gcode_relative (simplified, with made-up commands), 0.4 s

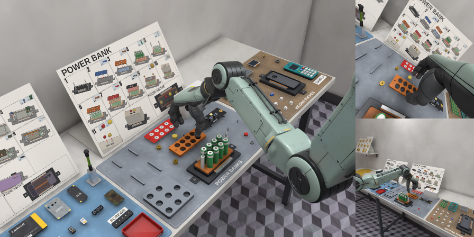R 637 -55 904, 0 1 -100, 99 15 0, 58, tips 19 18 148, 30 96 150, 8 94 149, -13 48 79. Base. Camera -53 497 1665, 62 -46 -64, -62 -79 -3

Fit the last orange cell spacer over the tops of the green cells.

G91 G1 X4.3 Y-1.1 Z-25.7 A0.0 B0.2 C0.0 S61.3
M100 (index) 0.0 -1.2 0.0
M100 (ring) 0.0 0.0 -1.3
